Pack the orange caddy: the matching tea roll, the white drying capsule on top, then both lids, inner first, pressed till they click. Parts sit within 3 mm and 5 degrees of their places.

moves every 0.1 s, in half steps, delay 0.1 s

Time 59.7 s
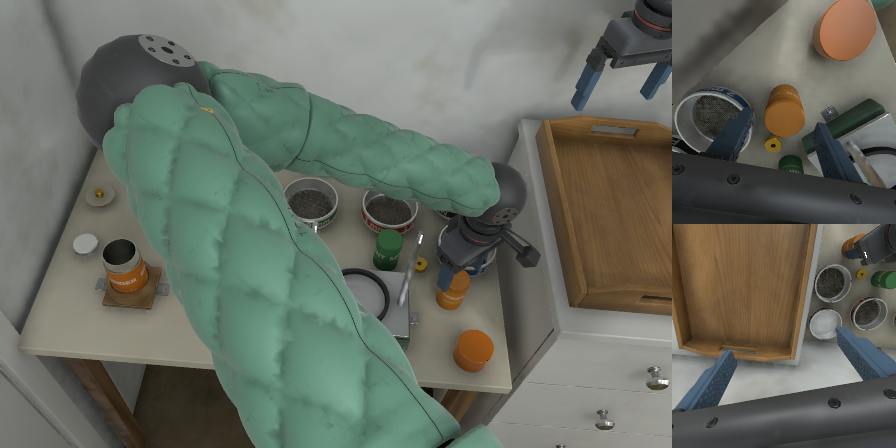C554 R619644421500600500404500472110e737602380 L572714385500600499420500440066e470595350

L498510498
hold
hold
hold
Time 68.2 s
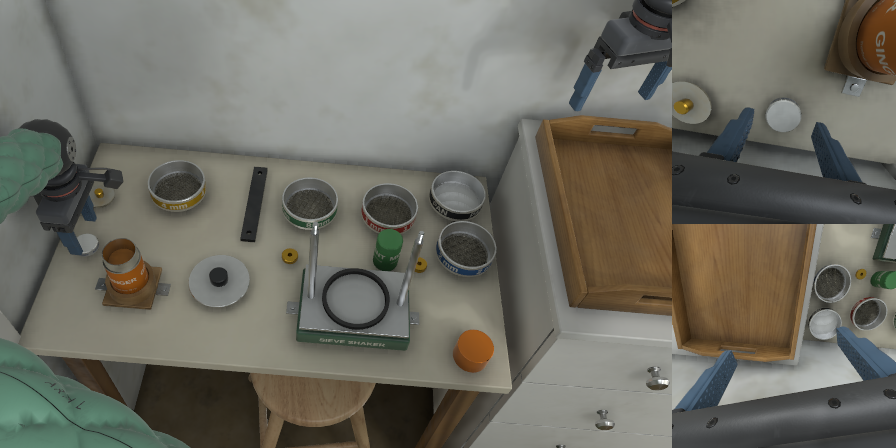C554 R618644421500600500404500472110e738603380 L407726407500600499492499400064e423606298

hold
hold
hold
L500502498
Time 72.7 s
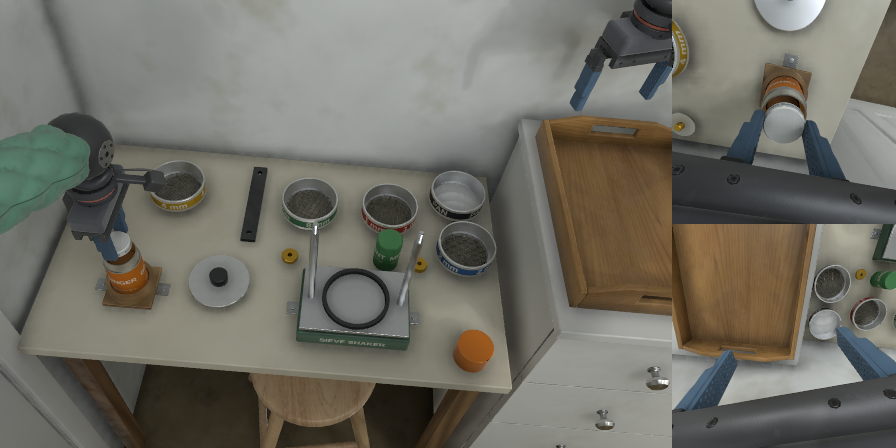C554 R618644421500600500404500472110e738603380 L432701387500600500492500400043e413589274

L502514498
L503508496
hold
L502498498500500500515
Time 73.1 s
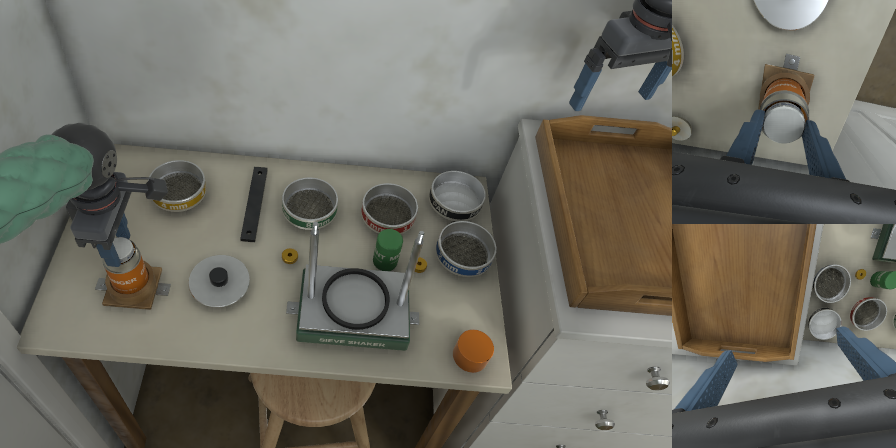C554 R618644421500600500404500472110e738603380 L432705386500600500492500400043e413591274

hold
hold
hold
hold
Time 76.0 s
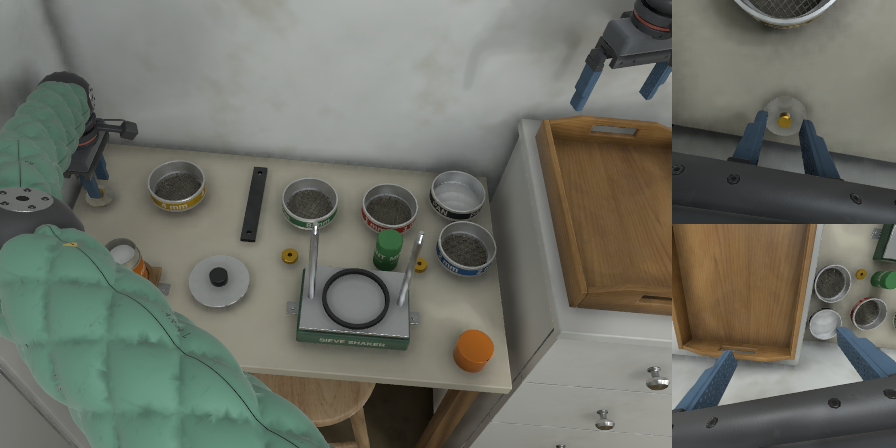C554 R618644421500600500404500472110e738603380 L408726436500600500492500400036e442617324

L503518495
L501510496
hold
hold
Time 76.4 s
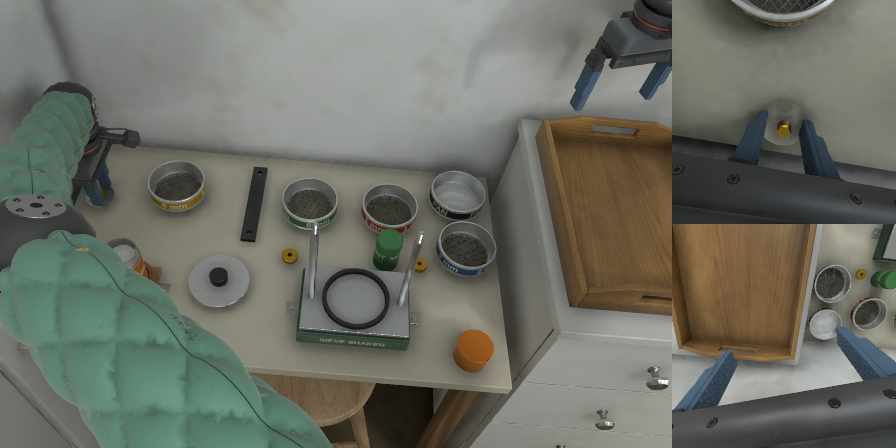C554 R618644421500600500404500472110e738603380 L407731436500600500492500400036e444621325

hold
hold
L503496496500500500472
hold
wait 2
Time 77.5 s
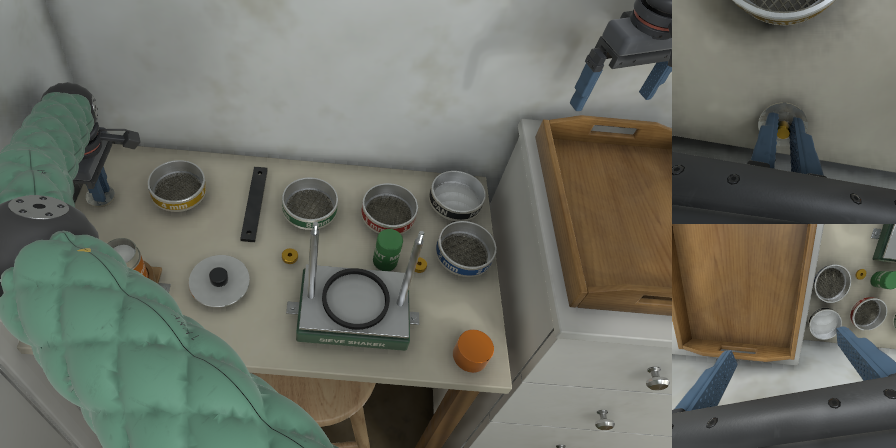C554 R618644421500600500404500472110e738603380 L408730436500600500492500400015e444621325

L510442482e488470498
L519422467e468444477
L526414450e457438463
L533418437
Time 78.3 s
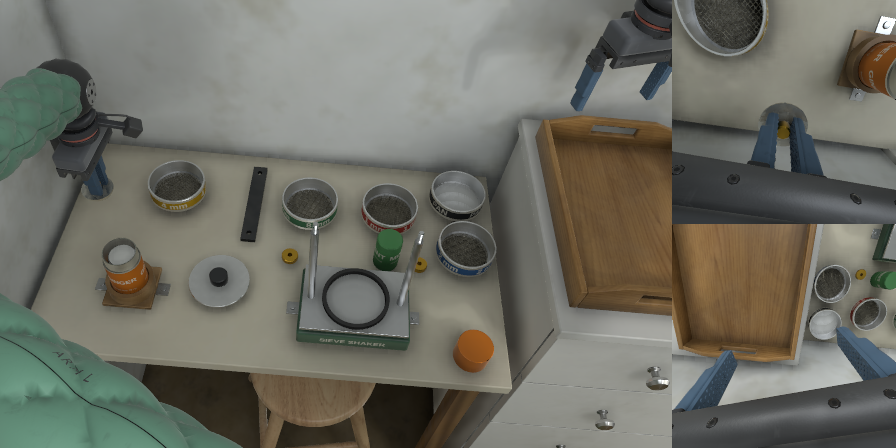C554 R618644421500600500404500472110e738603380 L418703416499600500482500402015e423594299

L532460435498536500500e480480459
L532468433498538498500e479490453
L534472433500538498500e482490460
L532480435500536500500
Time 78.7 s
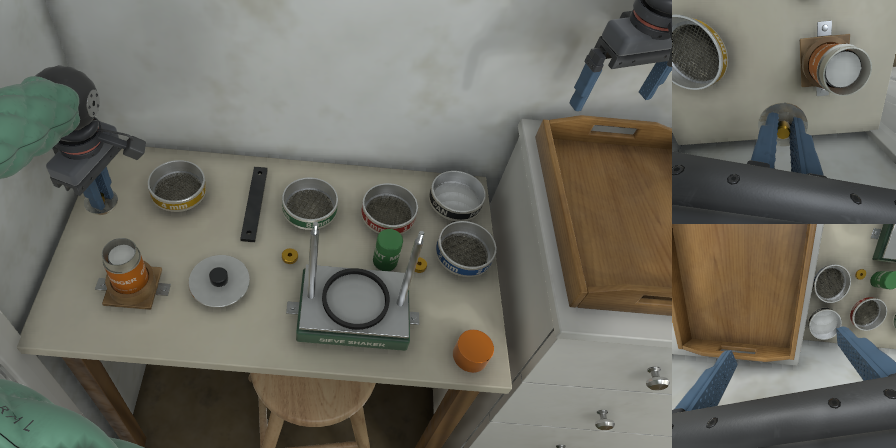C554 R618644421500600500404500472110e738603380 L423697404500600500460500408015e418590289

L531490437500536500500
L528498442498534500500
L527504448498526500500
L524510454500518500500
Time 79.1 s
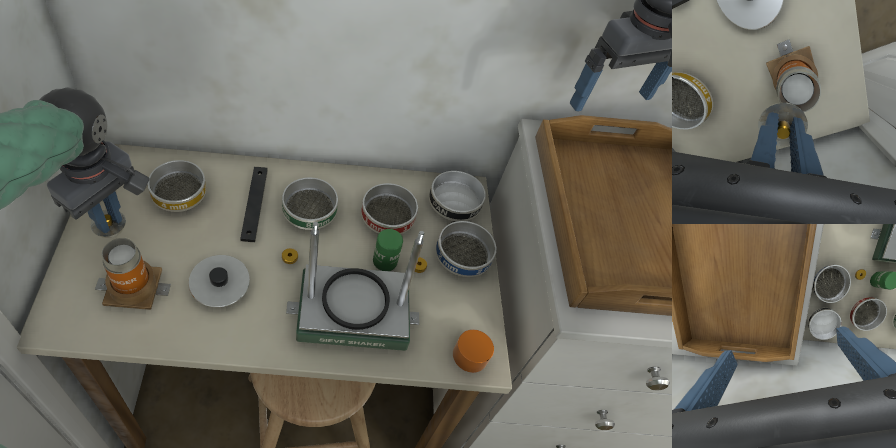C554 R618644421500600500404500472110e738603380 L430696391500600500437500422015e413589275

L517514465500510500500e500504500
L512514480
L507506493
L503502496
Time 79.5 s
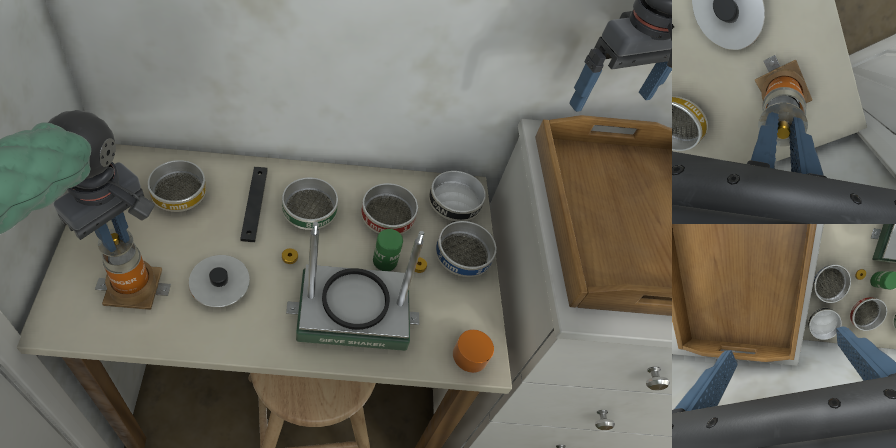C554 R618644421500600500404500472110e737603380 L433699386500600500434500425015e412589273

hold
hold
L503502496
L503510496
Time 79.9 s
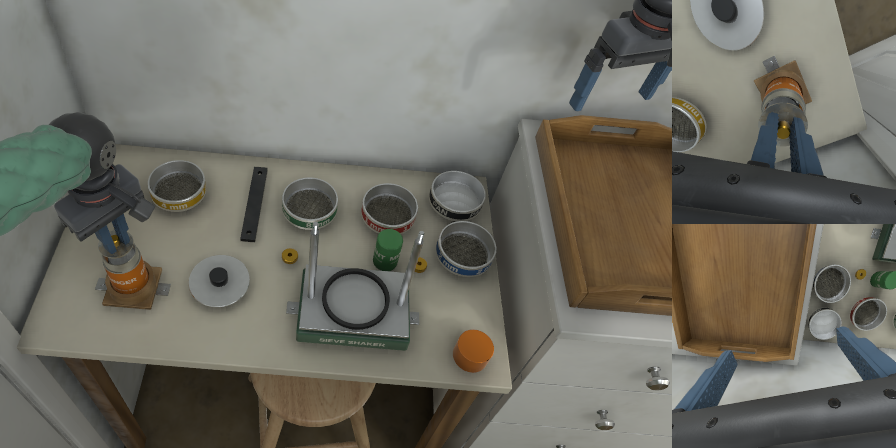C554 R618644421500600500404500472110e737603380 L432700386500600500434500425015e412589273

L503518496
L502520498
L502520498
L502520498
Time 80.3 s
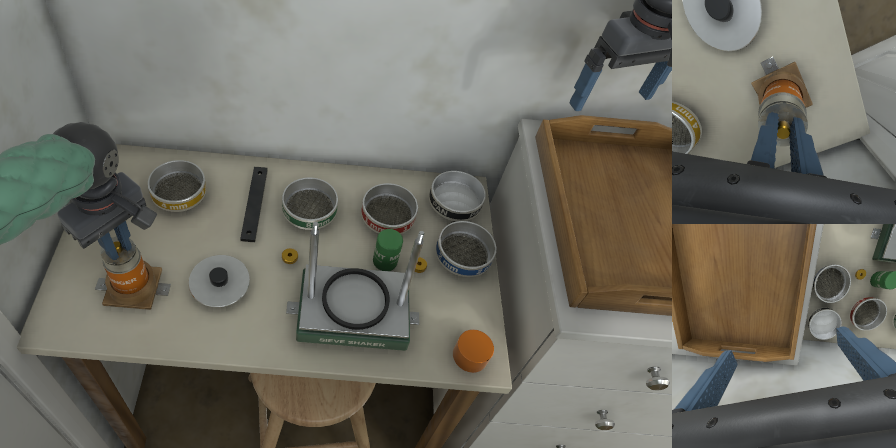C554 R618644421500600500404500472110e737603380 L432705386500600500434500425015e413591274

L503518496
L503522496
L503522496
hold
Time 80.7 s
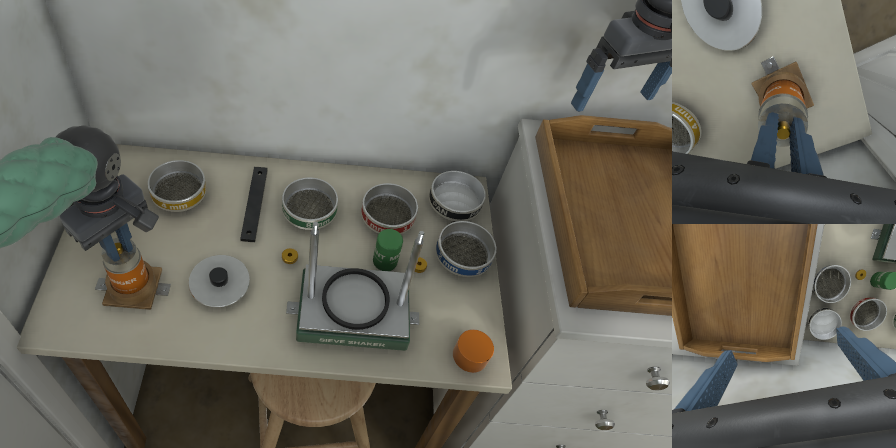C554 R619644421500600500404500472110e737603380 L433705386499600500434500425015e413592274

L501512496
L501502496
L503496496
L503490496
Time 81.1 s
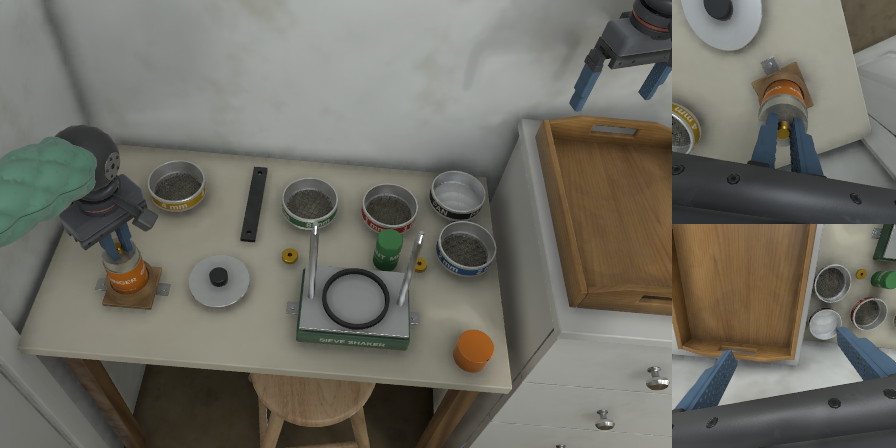C554 R618644421500600500404500472110e737603380 L432705386499600500434500425015e413592274

L503488496
hold
hold
hold
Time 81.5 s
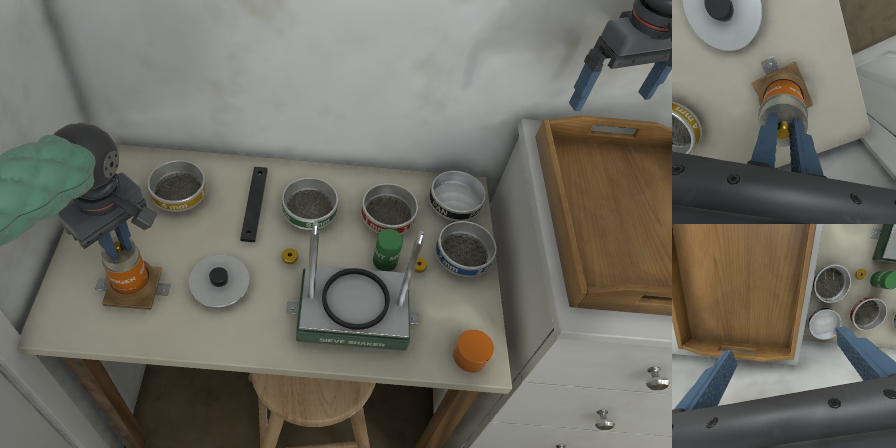C554 R618644421500600500404500472110e738603380 L433704386500600500434500425015e412591273

hold
hold
L502500498
L502502498500500500516
hold
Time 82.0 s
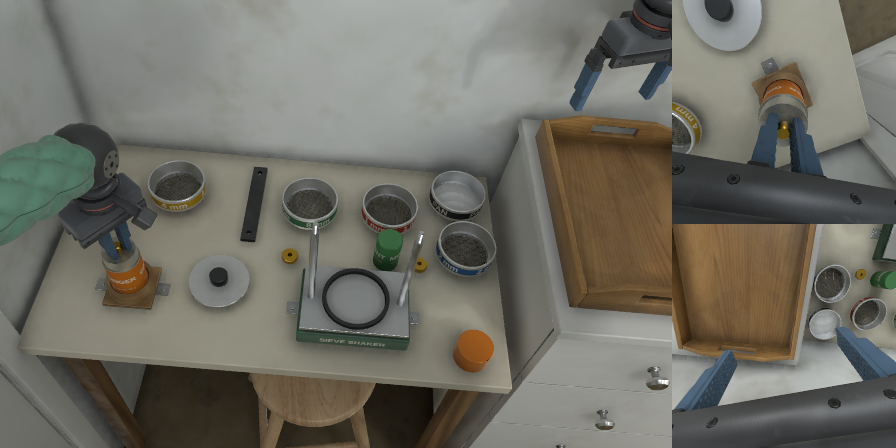C554 R618644421500600500404500472110e737603380 L432704386500600500434500425015e412591273

hold
hold
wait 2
L502482498e505494515
L505468497e504486511
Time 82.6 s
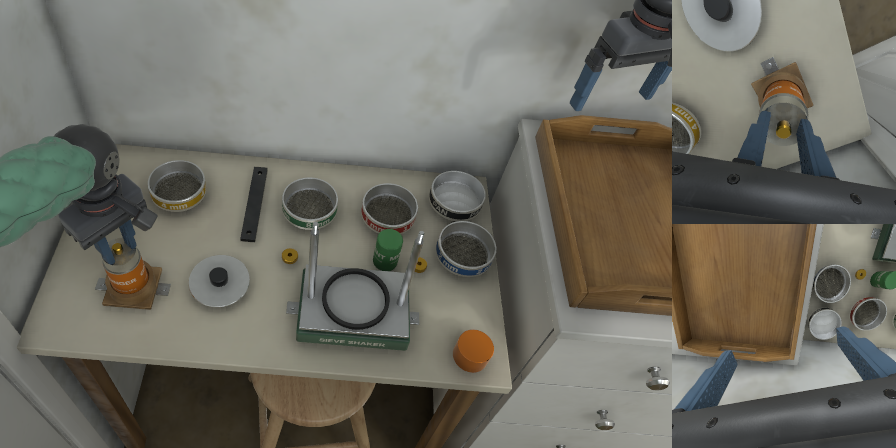C554 R618644421500600500404500472110e737603380 L433705386500600500434500425031e413592273

L514460493
L529466488500502500540
L556474475500506500540
L583484462500510500540
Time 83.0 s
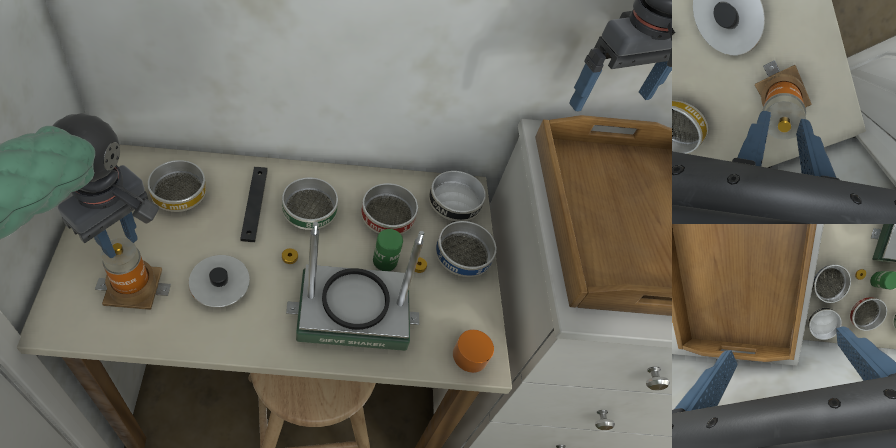C554 R618644421500600500404500472110e738603380 L437698384500600500433500426032e412588270

L601490455500516500537e502498509
L607492455500522500500e505494517
L608496453500526500500e506494522
L606500450500526500500
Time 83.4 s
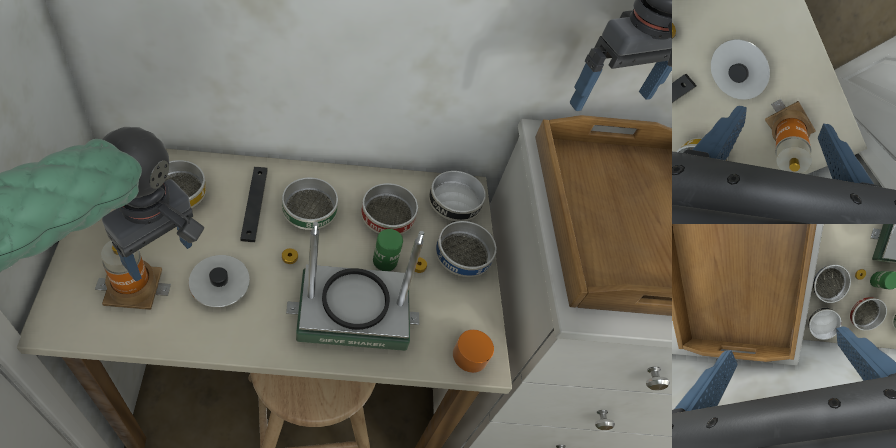C554 R618644421500600500404500472110e738603380 L454696376500600500425500433080e411587269

L608500449498528498500
L606500450498528498500
L606500452500530500500e514502544
L606502452500532500500e516500550
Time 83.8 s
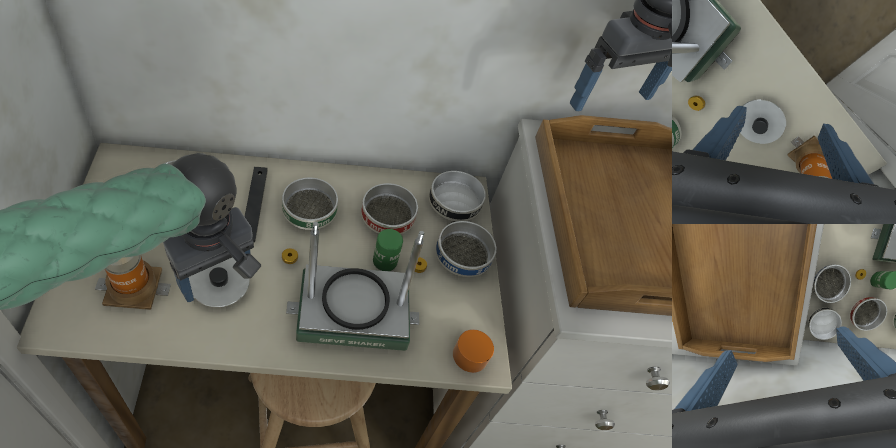C554 R618644421500600500404500472110e737603380 L480697365500600500412500452080e412587273

L607502455500532500500e519504557
L611502457500534500500e521504566
L611500466498534500500e527500579
L612504472498534498500e538508592
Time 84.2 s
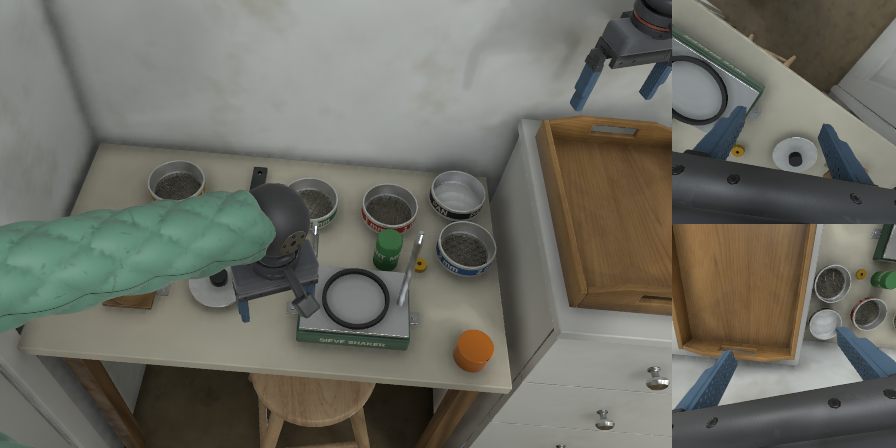C554 R618644421500600500404500472110e737603380 L502698357499600501403500474080e416587285

L615508478500534498500e545510599
L615506485500532500500
L616506491500526500500
L618510493500520500500e567522612
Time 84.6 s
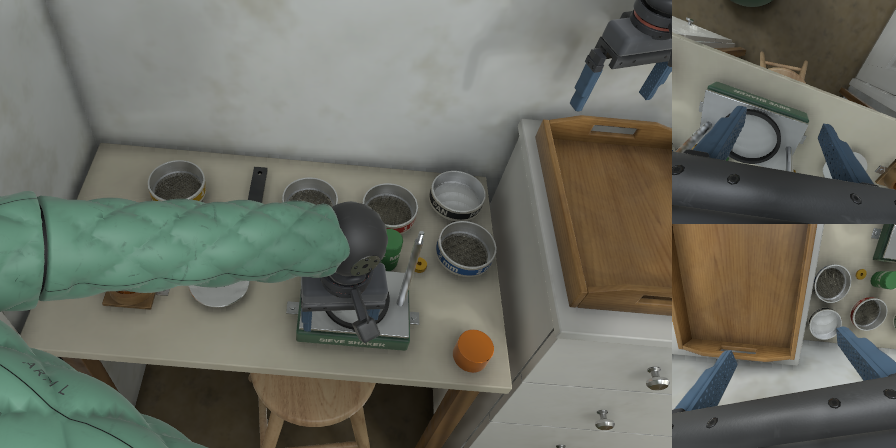C554 R618644421500600500404500472110e737603380 L526699353500600500400500498080e427590306

L613514498500512498500e574524607
L614516503e584526607
L613522507
L610524512500500500500
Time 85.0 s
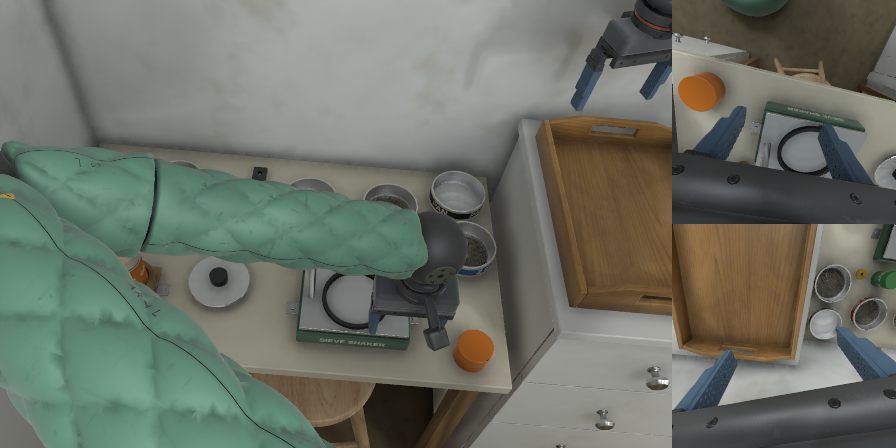C554 R619644421500600500404500472110e737603380 L550703354500600500400500506080e443595328

L607534514e591550586
L597542514e589546575
L584550511
L562552508
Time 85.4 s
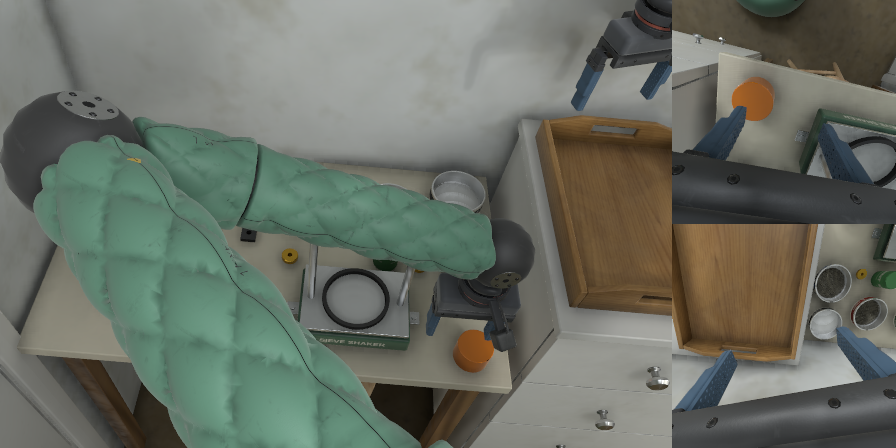C554 R619644421500600500404500472110e737603380 L573711357500600500400500506080e461605344

L534540505
L514530501
L502514498
hold
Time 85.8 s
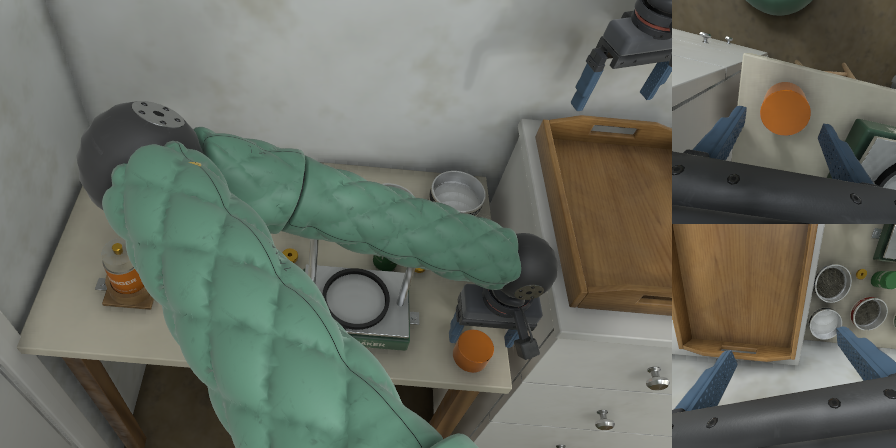C554 R619644421500600500404500472110e737603381 L579720359500600500400500505080e466611347

hold
hold
hold
hold
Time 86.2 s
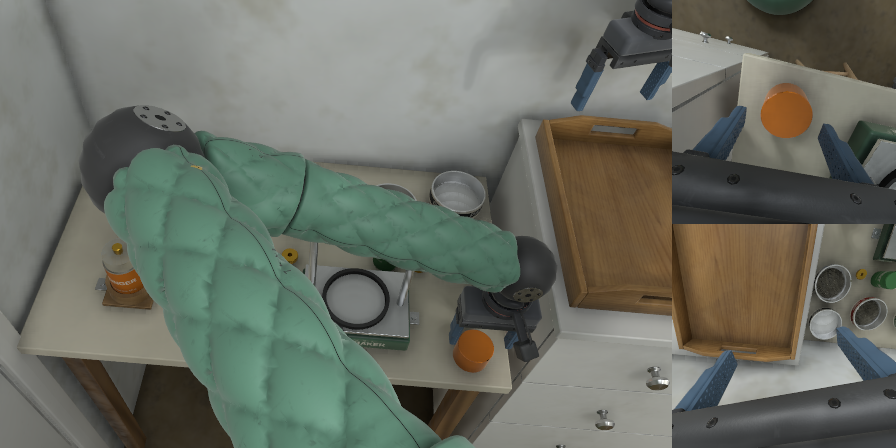C554 R619644421500600500404500472110e737603380 L579720359500600500400500506080e466611347

L494498499
hold
L496498497
hold
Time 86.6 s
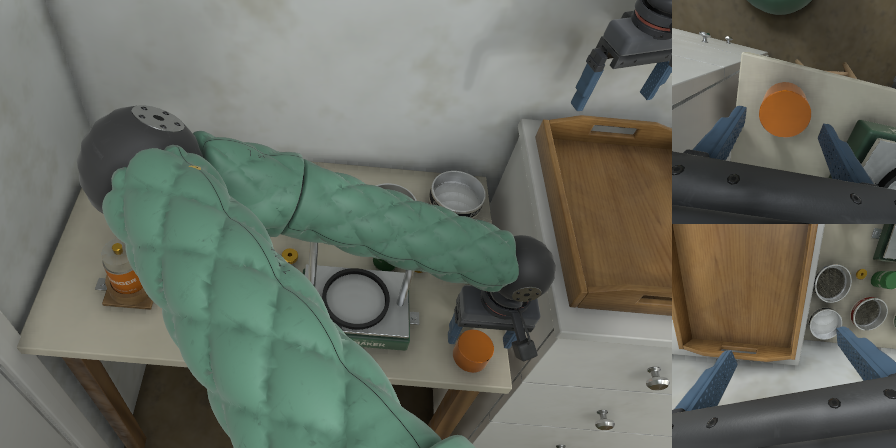C554 R619644421500600500404500472110e737603380 L579720359500600500400500506080e466611347

hold
L499506496
L497518495
L497528495e504516501
L499532496
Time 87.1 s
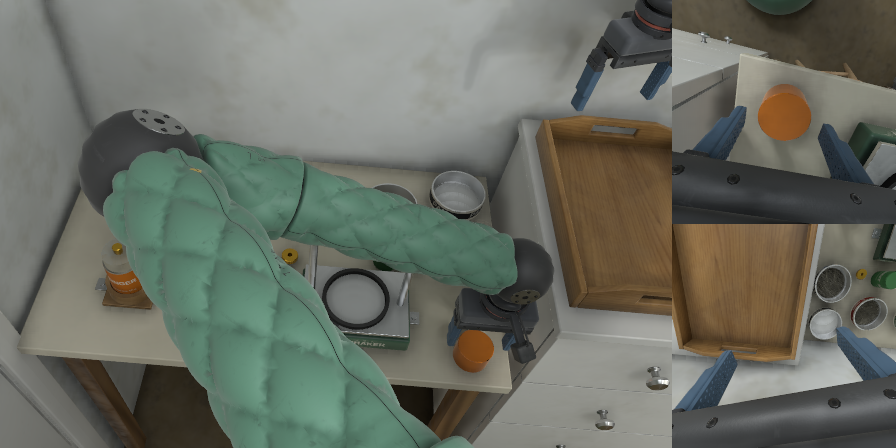C554 R619644421500600500404500472110e737603380 L579722358500600500400500506080e466612346

L499528496
L499520496
hold
hold
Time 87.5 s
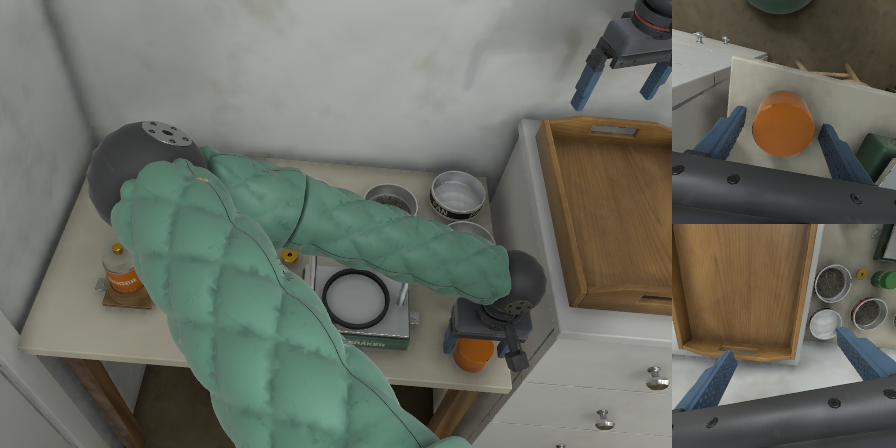C554 R619644421500600500404500472110e737603380 L578728358500600500400500506080e467616346

hold
L498498498500500500470
hold
hold
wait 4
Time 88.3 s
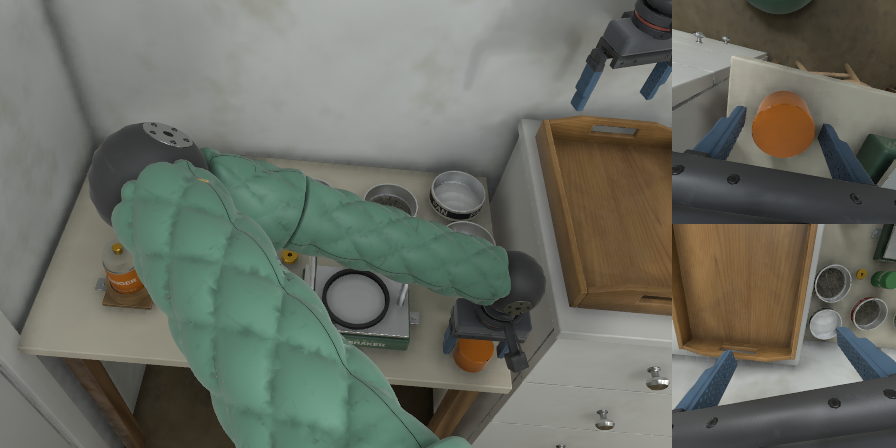C554 R619644421500600500404500472110e737603380 L578728358500600500400500506080e467616346

hold
hold
hold
L500490498
L498476498
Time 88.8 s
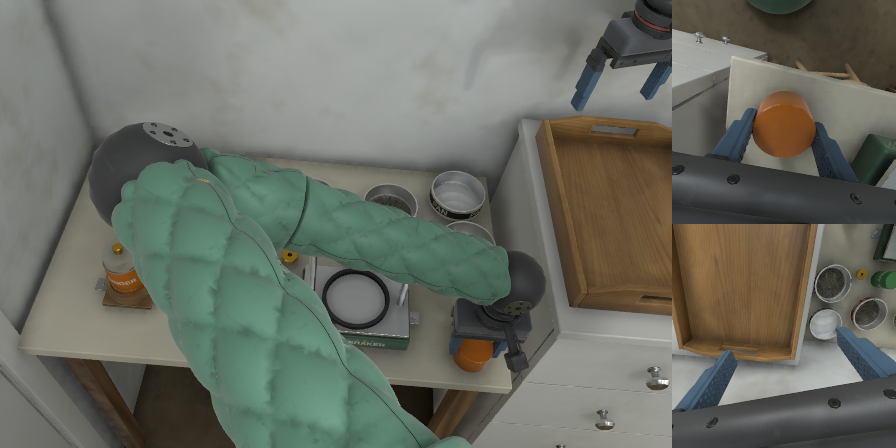C554 R619644421500600500404500472110e737603380 L579728358500600500400500506059e467616346

L491452496
L475424493e470448488
L453412488e450434474
L432414484e433434456
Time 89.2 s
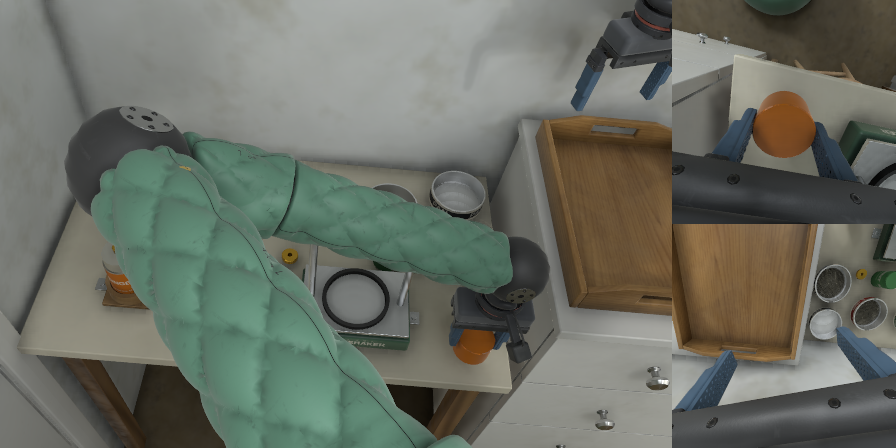C554 R619644421500600500404500472110e737603380 L574714357500600500400500506059e461606343

L414426482e422436441
L403436484e415444428
L399448486e416454420
L396456489500500500500e420458412
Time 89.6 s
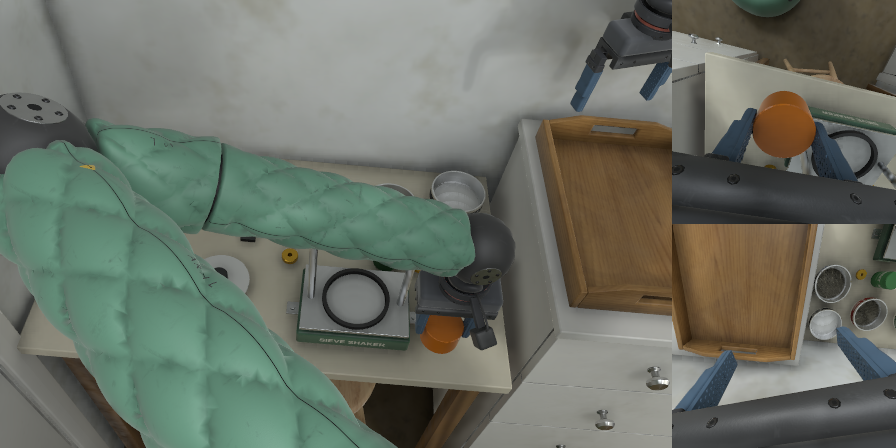C554 R618644421500600500404500472110e737603380 L554701354500600500400500506059e443594328

L394464491e427462410
L391468494e430470404
L392472498e438472406
L389478502
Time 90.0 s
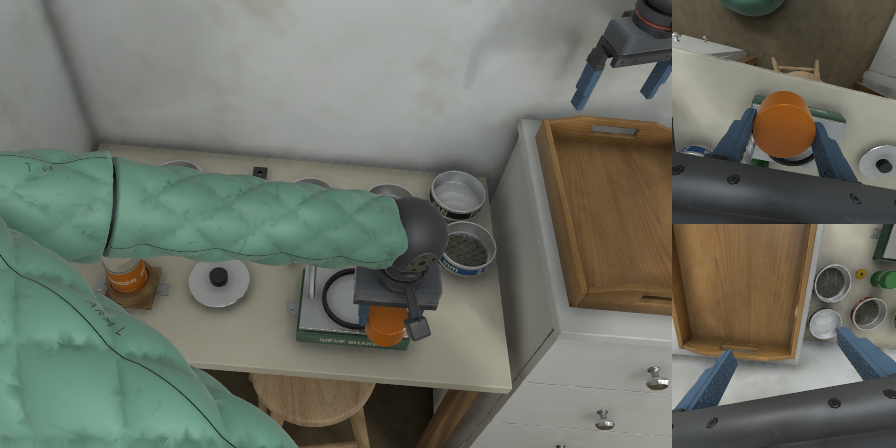C554 R619644421500600500404500472110e738603380 L532694353501600500400501506059e427586306

L388480508
L387484514e458486414
L390486518
L389488524
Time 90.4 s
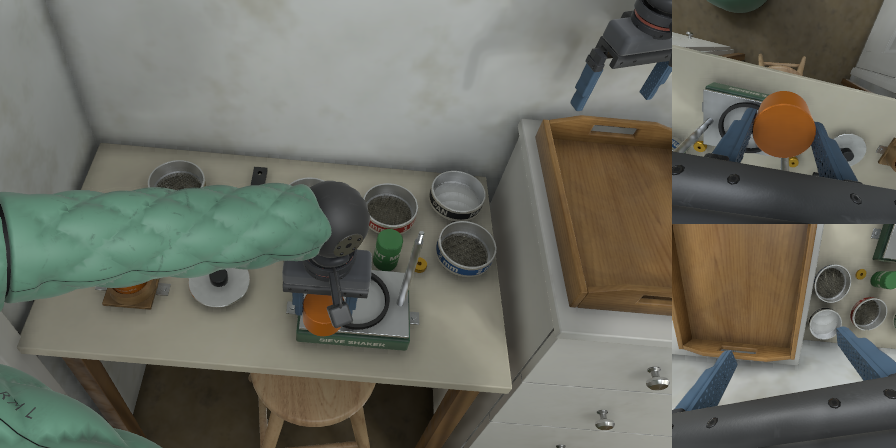C554 R618644421500600500404500472110e737603380 L508691356501600500400501506059e417583285

L390490529
L393492533e488500459
L394494538e492498470
L399494543e494498480
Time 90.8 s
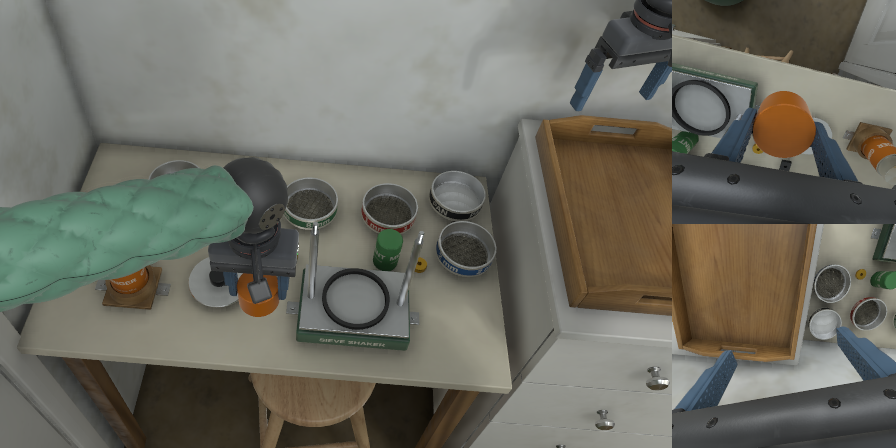C554 R618644421500600500404500472110e737604380 L485690363501600500400501506059e413583272

L397496546e496502489
L397498546e498502498
L397500544e502504509
L397500544e502504511
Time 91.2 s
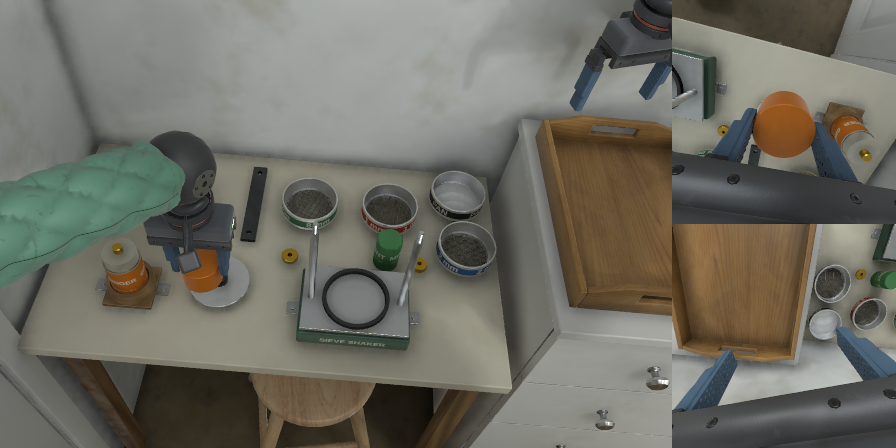C554 R618644421500600500404500472110e737603380 L463690373501600500400501506059e412583268

L397504544e504508519
L399504545e505508524
L406506540e508512532
L419508535e508510532
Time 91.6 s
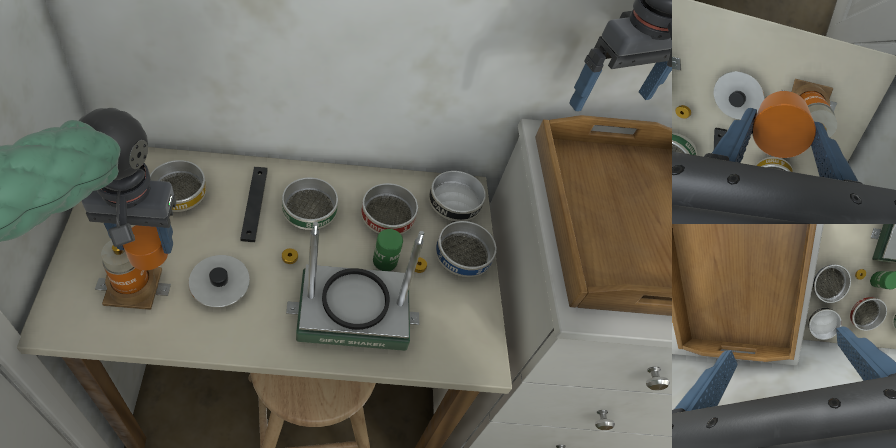C554 R618644421500600500404500472110e737603380 L441692382501600500400501506059e412584269

L438508526e508508530
L462508515
L482506509
L496500501
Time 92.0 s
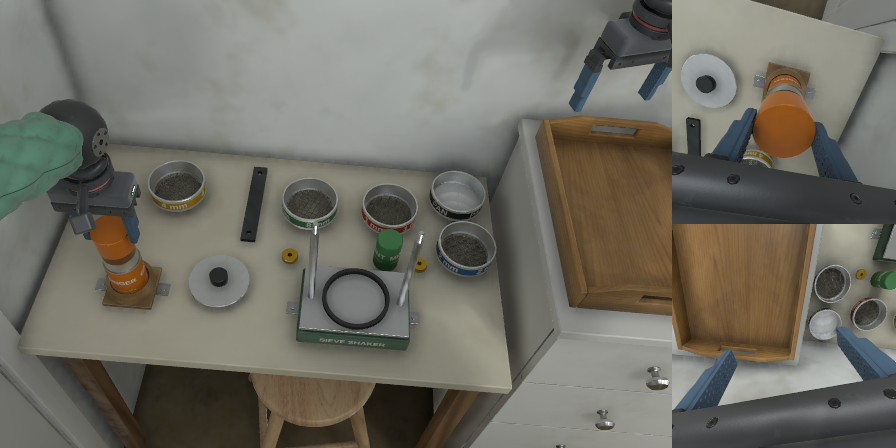C554 R618644421500600500404500472110e738603380 L431694386501600500400501506059e412585271

hold
hold
hold
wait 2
L506496499
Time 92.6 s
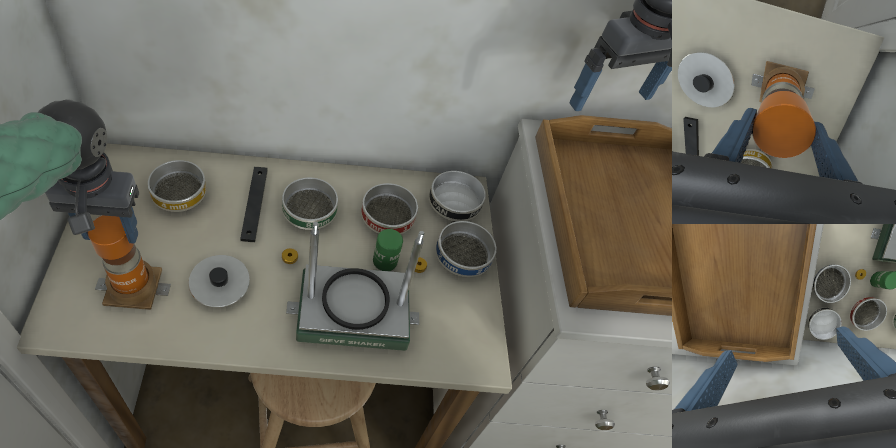C554 R618644421500600500404500472110e737603380 L431695386500600500400500506059e412585271

hold
hold
hold
L502502498
L502512498
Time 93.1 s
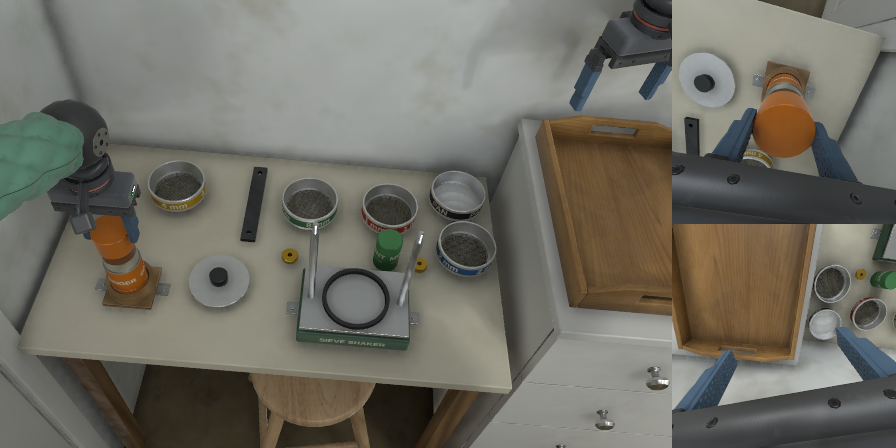C554 R618644421500600500404500472110e737603380 L432695386500600500400500506059e412585272

L502524498
L502530498
L502532498
L502528498
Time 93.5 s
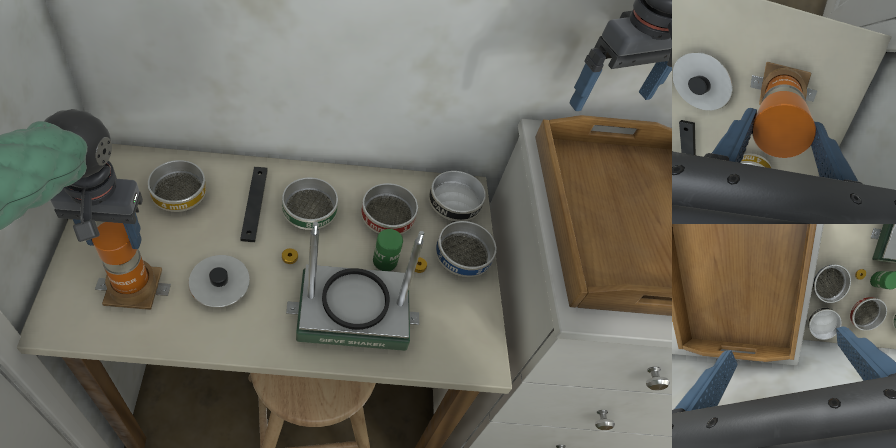C554 R618644421500600500404500472110e737603380 L432701386500600500400500506059e413588274

L504522499e510508533
L504520499500500502500e510510533
L502514498e507514524
L501518496e505526517
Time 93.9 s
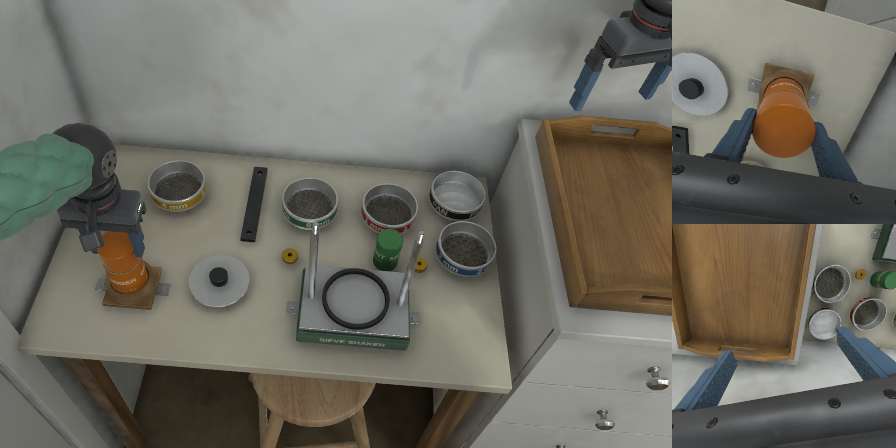C554 R618644421500600500404500472110e737603380 L432705386500600500400500506059e413589276

L500518498
hold
hold
hold
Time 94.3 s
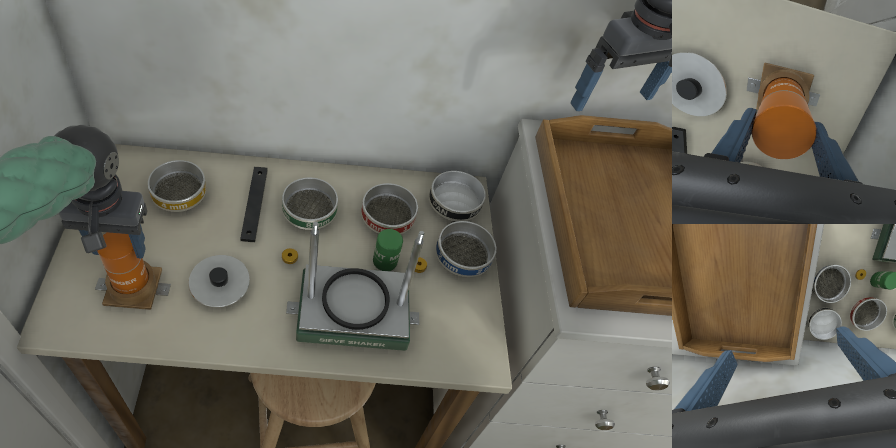C554 R618644421500600500404500472110e737603380 L432706387500600500400500505059e413591276

L503504496
L501498494
L501494496
L501490496
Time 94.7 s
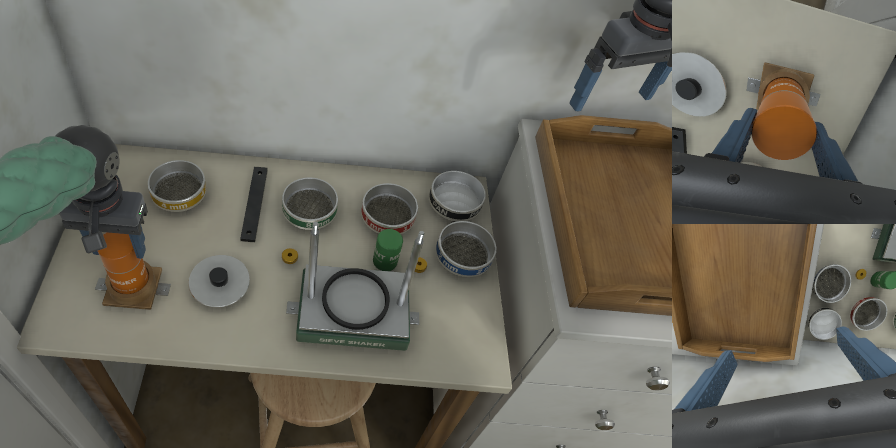C554 R618644421500600500404500472110e737603380 L432706387500600500400500506059e413591275

L503490496
hold
hold
hold
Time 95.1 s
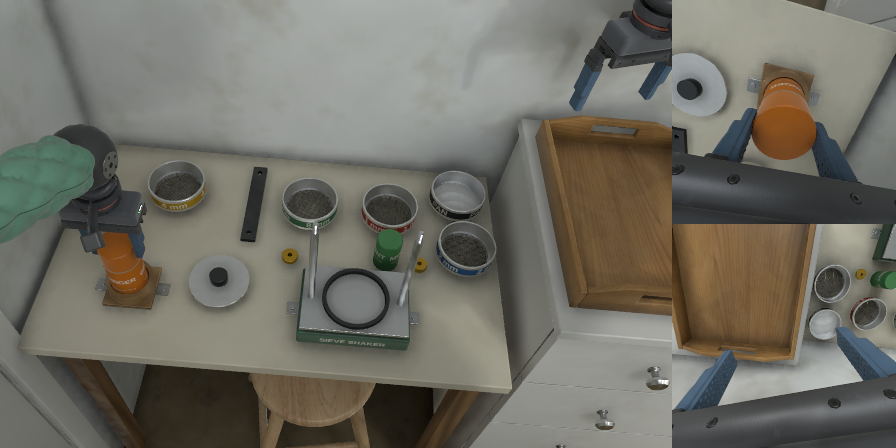C554 R618644421500600500404500472110e738603380 L432705386500600500400500506059e413591275

hold
hold
L502498498
L502500498500500500515
L503500496
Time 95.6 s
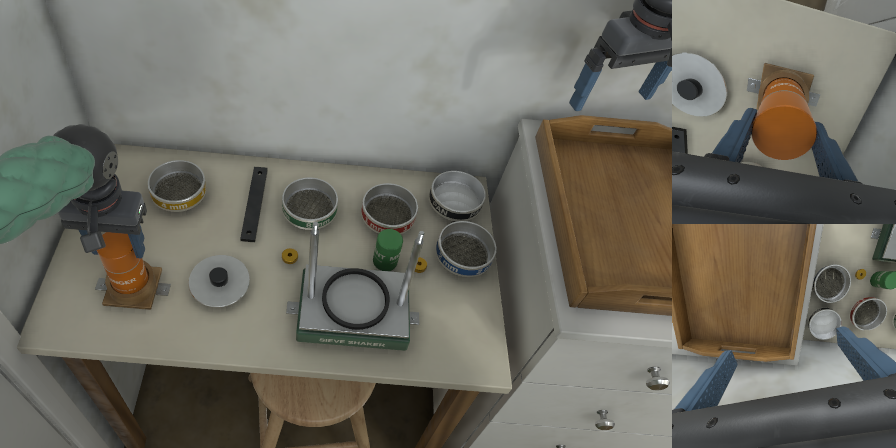C554 R618644421500600500404500472110e738603380 L432706386500600500400500506059e413591275

hold
hold
L502494498
L502482500
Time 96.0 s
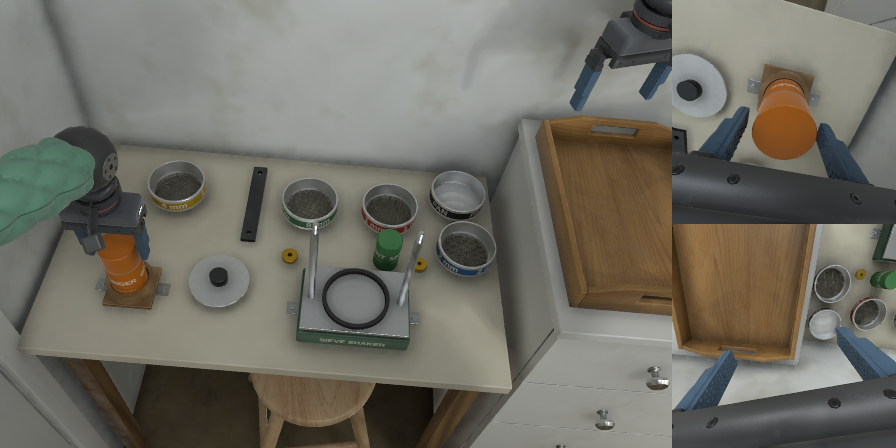C554 R618644421500600500404500472110e738603380 L432706386500600500400500506074e413591275

L502462498
L502432498
L502408498500500500536e499472494
L502402498e501466496
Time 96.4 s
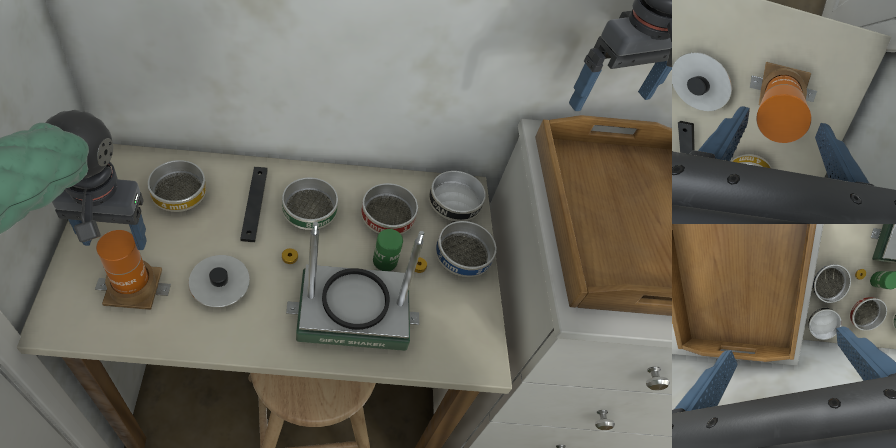C554 R618644421500600500404500472110e738603380 L432694386500600500400500506074e412587271

L503412496
L502436498
L502458500
L500482498
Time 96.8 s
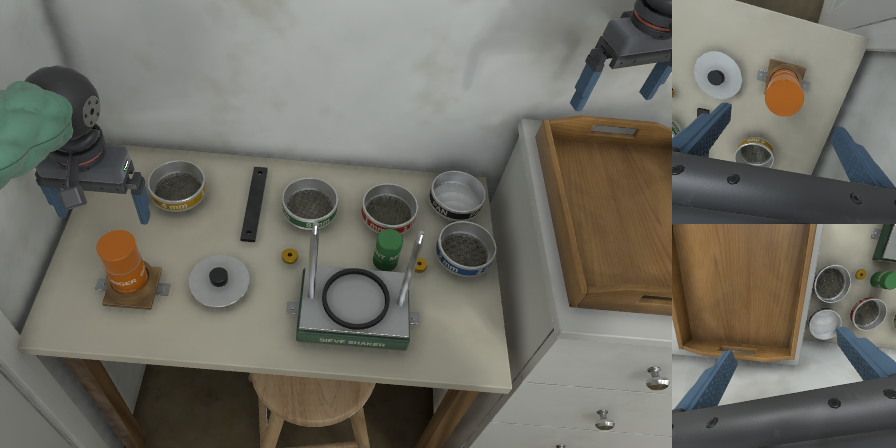C554 R618644421500600500404500472110e737603380 L432680386500600500400500506110e411583267

L502492498
hold
hold
hold
